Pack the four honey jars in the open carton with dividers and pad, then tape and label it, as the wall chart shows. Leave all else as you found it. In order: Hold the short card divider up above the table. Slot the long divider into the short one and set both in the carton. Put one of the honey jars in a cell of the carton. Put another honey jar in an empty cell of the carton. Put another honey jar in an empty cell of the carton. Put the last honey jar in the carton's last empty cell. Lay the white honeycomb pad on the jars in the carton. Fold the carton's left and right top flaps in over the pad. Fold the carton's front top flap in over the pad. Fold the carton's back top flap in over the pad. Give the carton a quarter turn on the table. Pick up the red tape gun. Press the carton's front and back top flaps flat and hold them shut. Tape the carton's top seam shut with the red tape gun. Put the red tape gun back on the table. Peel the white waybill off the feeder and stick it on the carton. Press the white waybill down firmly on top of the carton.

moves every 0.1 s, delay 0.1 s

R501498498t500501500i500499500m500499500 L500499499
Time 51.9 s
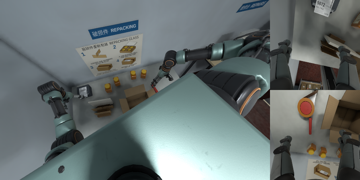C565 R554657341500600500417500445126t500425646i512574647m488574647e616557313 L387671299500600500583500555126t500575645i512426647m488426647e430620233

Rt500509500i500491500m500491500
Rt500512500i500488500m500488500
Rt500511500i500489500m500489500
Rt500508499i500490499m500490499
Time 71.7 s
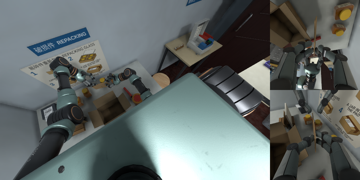C565 R445663337415553496488489599000t500492645i512507646m488507646e539629274 L424653334545589506486500599015t500517645i512484647m488484646e432601259

L485486479508510504500
L482499465512518507500
L480509458515524509500m500501500
L481514461515526510500
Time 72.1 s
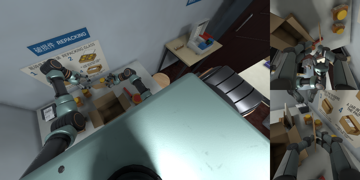C565 R445663337415553496488489599000t500492645i512507646m488507646e539629273 L416650323539591511510484598014t500516645i512485646m488484646e433611249

L483516465513527511500
L485516469512526512500
L486516471511527512500
L487516471510528513500
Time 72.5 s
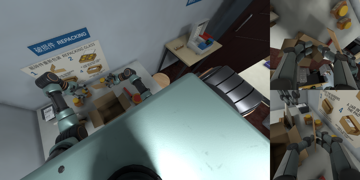C565 R445663337415553496488489599000t500492645i512507646m488507646e539629274 L409658310528595515548473583014t500516645i512485646m488485646e435620236

L487514473509528513500
L487514473507528513500
L488514474506528513500
L489514475505529514500
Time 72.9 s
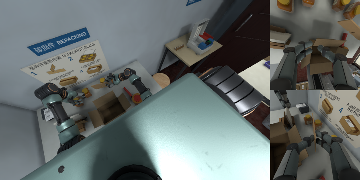C565 R445663338415553496488489599000t500492645i512507646m488507646e539629274 L404664299517597516581477554014t500516645i512485646m488485646e437625225

L489513476504529514500
L489512477503528513500
L489513476502529513500
L489513476502529513500
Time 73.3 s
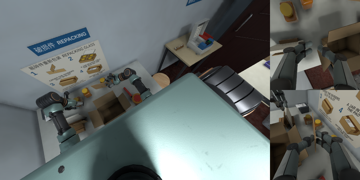C565 R445663338415553496488489599000t500492645i512507646m488507646e539629274 L398670289504599517599493514014t500516645i512485646m488485646e439628214

L489513476501529513500
L489513476499529513500
L489513477498528513500
L489514477498528513500
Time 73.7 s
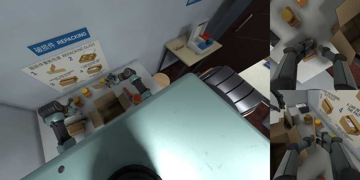C565 R445663338415553496488489599000t500492645i512507646m488507646e539629274 L393676279493598517596512473014t500516645i512485646m488485646e440630203

L489514477497529513500
L489515476497529512500
L489517475496529512500
L488520474495529512500
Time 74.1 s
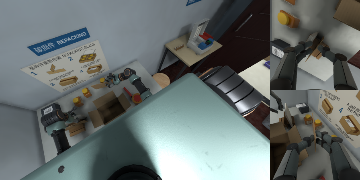C565 R445663338415553496488489599000t500492645i512507646m488507646e539629274 L388682270482597517573525436014t500516645i512485646m488485646e441629192

L488522475495528512500
L490524478495525510500
L494521485496519508500
L497516492497513506500
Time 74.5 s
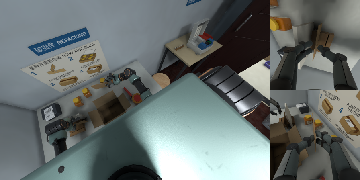C565 R445663338415553496488489599000t500492645i512507646m488507646e539629275 L384692261475595518542528414014t500516645i512485646m488485646e441628184

L499508497498507503500
hold
L501499500
hold
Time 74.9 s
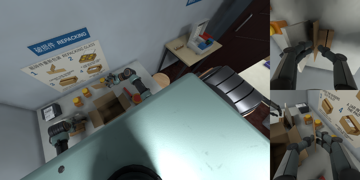C565 R445663338415553496488489599000t500492645i512507646m488507646e539629274 L383694260474595518536527411014t500516645i512485646m488485646e441628184

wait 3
L501499500
hold
hold
L498507502
L496515503
L494522504
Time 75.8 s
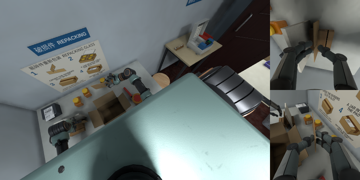C565 R445663338415553496488489599000t500492645i512507646m488507646e539629275 L382697261474595518536527411014t500516645i512485646m488485646e441628186

L494523504
L495520505
L497516503
L498510502
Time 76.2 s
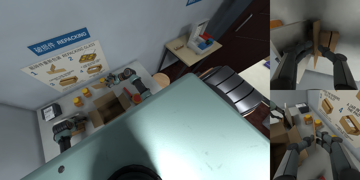C565 R445663338415553496488489599000t500492645i512507646m488507646e539629274 L380706263474595518536527411014t500516645i512485646m488485646e440629190

L499506500
L499502500
hold
hold
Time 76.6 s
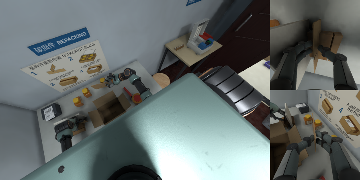C565 R445663338415553496488489599000t500492645i512507646m488507646e539629274 L379709264474595518536527411014t500516645i512485646m488485646e439629192

Rt500512494m500492497 Lt500496500i500504500m500504500
Lt500495500i500505500m500505500
Lt500495500i500505500
Lt500495500i500505500m500505500
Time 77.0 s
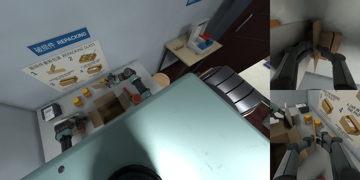C565 R445663338415553496488489599000t500492645i512507646m488507647e539629274 L379708264474595518536527411007t500512645i512489647m488489647e439629192

Lt500495500i500505500m500505500
Lt500495500i500505500m500505500
Lt500498499i500502499m500502499
Lt500493496i500505497m500505497
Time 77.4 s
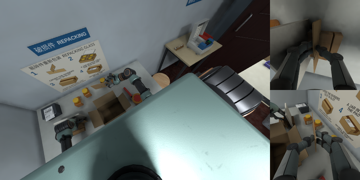C565 R445663338415553496488489599000t500492645i512507646m488507647e539629274 L379708264474595518536527411000t500509646i512492647m488492647e439629192

Lt500489494i500509496m500508496
Lt500487494i500510496m500509496
Li500510496m500509496
hold
L501498500
L501495500
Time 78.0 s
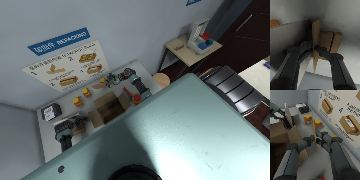C565 R445663338415553496488489599000t500492645i512507646m488507647e539629274 L379708263474595518536527411000t500508645i512492647m488492646e439629192

Rm500490496 L501490500
L501482499
L501475499
L500474499
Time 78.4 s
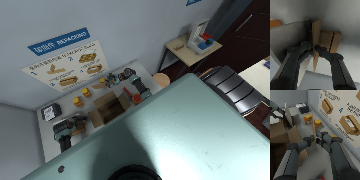C565 R445663338415553496488489599000t500492645i512507646m488507647e539629274 L379703264474595518536527411000t500508645i512492647m488492646e439629189

L500477499
L501487500
L501495500
hold
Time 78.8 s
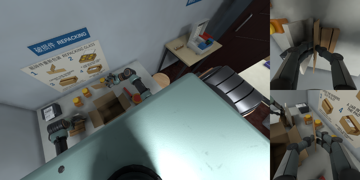C565 R445663338415553496488489599000t500492645i512507646m488507647e539629274 L379696264474595518536527411000t500508645i512493646m488493646e438628188

hold
R495490501499499500500 L501487499
R488479503497497500500 L502474500
R478464506495494500500 L506458502
